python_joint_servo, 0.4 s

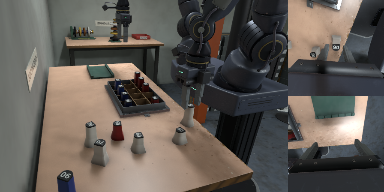R joints 8 6 -20 111 -19 56 -17, 341 -401 182, 0 0 -100, -1 -100 0, 110. L joints -14 18 -10 140 -38 29 -41, 281 196 80, 0 1 -100, -98 -18 0, 42. Torso joints 436. Base. Camera 644 700 364, -34 -85 -41, -93 35 5
right.servo_j([0.144, 0.101, -0.341, 1.933, -0.335, 0.970, -0.304])
right.gripper.move(0.110)
left.servo_j([-0.245, 0.319, -0.182, 2.445, -0.659, 0.498, -0.717])
left.gripper.move(0.042)
torso.move(0.436)
base.move(0.000, 0.000, 0.000)

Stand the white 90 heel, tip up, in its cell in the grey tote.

left.servo_j([-0.285, 0.371, -0.240, 2.448, -0.676, 0.444, -0.703])
left.gripper.move(0.002)
